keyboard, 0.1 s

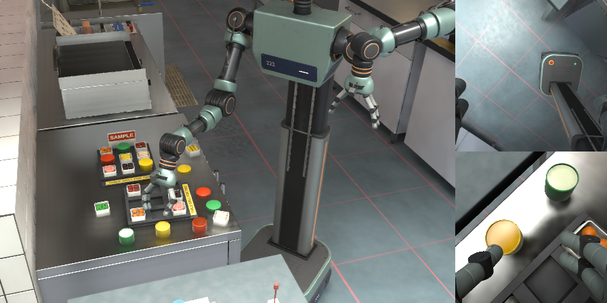R -228 1148 1388, -23 85 -47, -89 1 46, 59, tips 0 -38 146, 12 38 147, -12 37 147. L 413 784 1419, 0 100 0, -84 0 53, 126, tips 0 75 145, 12 -74 147, -12 -74 147. Base. Camera 1226, 1 55 84, 100 -2 0

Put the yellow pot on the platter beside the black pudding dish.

R> d7 s9 q3
